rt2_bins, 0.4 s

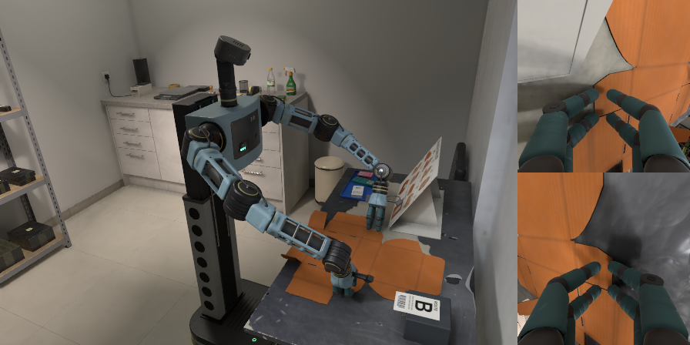R 571 -203 21, 0 51 -86, 0 -86 -51, 8, tips 19 -11 131, 19 13 131, -19 13 131, -19 -11 132. L 569 163 21, 0 -51 -86, 0 -86 51, 9, tips 19 11 131, 19 -14 131, -19 -14 131, -19 11 131. Base. Camera 829 -1134 856, -47 78 -41, 87 48 -7

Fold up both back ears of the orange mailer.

0 129 135 150 123 128 127 255 128 128 128 128 127 128 128 127 128 128 128 128 129 121 151 132 128 129 255 128 128 128 128 130 128 128 130 128 128 128 128 128 128 128
